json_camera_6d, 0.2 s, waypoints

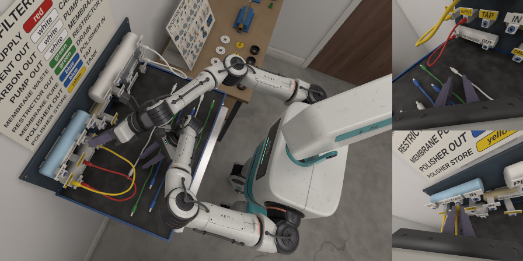R -325 35 825, -86 32 39, 22 -44 87, 12. L -199 119 991, -71 52 48, -42 -86 30, 29. Base. Camera 1030, 10 -37 -92
{"right": {"position": [-0.325, 0.035, 0.825], "rotation": [-0.454, -0.835, -0.311, 0.223, -0.445, 0.868], "gripper": 0.012}, "left": {"position": [-0.199, 0.119, 0.991], "rotation": [-0.565, -0.007, -0.825, -0.424, -0.856, 0.297], "gripper": 0.029}, "base": [0.000, 0.000, 0.000]}

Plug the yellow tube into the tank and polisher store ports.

{"right": {"position": [-0.355, 0.011, 0.837], "rotation": [-0.404, -0.863, -0.305, 0.216, -0.413, 0.885], "gripper": 0.000}, "left": {"position": [-0.199, 0.119, 0.991], "rotation": [-0.567, -0.007, -0.823, -0.419, -0.858, 0.296], "gripper": 0.029}, "base": [0.000, 0.000, 0.001]}
